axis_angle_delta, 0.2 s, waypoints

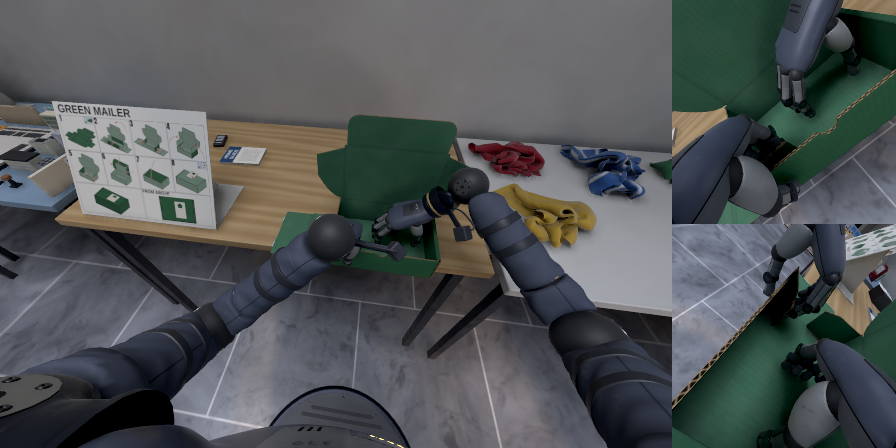R 526 -90 797, 7 1 -100, -3 100 1, 77, tips 15 1 124, 21 93 125, 4 92 125, -13 93 121, -27 93 108. L 450 24 820, 1 0 -100, -99 11 -1, 25, tips 15 -30 123, 21 -71 125, 4 -69 125, -13 -67 122, -28 -69 109. Base. Head 8 49. Camera 124 12 1302, 66 9 -75, 14 -99 0

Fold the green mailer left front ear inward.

right position: -0.1 -0.2 -1.8; rotation: 0.66 0.74 -0.11 1.5; gripper: 6.2; thumb: 0.6 0.6 0.1; index: 0.0 -0.1 0.0; middle: 0.1 0.0 0.0; ring: 0.0 0.0 0.0; little: 0.0 0.1 0.0
left position: -0.1 0.0 -0.1; rotation: -0.03 0.92 -0.40 0.2; gripper: 1.8; thumb: 0.1 -0.4 -0.1; index: 0.0 0.3 0.0; middle: 0.0 0.1 -0.1; ring: 0.0 0.0 0.0; little: 0.0 0.0 0.0
base: 0.0 0.0 0.0
head: -0.2 0.0
